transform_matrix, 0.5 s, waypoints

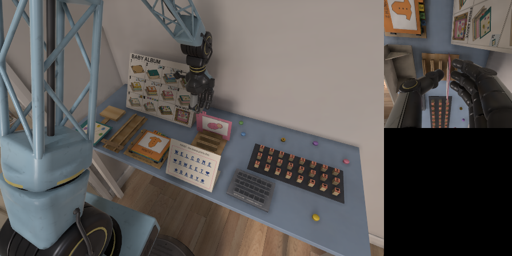R 666 -67 984, 4 -1 -100, 99 -10 5, 15, tips 0 -21 176, 30 17 178, 0 17 178, -30 17 178. Base. Camera 51 -281 1540, 63 26 -73, 34 -94 -4
matrix: 0.096 0.994 0.045 0.666 0.995 -0.095 -0.006 -0.067 -0.002 0.045 -0.999 0.984; gripper: 0.015; thumb: 0.000 -0.021 0.176; index: 0.030 0.017 0.178; middle: 0.000 0.017 0.178; ring: -0.030 0.017 0.178
base: 0.000 0.000 0.000

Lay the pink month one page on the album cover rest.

matrix: 0.096 0.993 0.064 0.671 0.995 -0.095 -0.006 -0.085 0.000 0.064 -0.998 0.957; gripper: 0.013; thumb: 0.000 -0.020 0.176; index: 0.030 0.016 0.178
base: 0.001 0.000 0.000
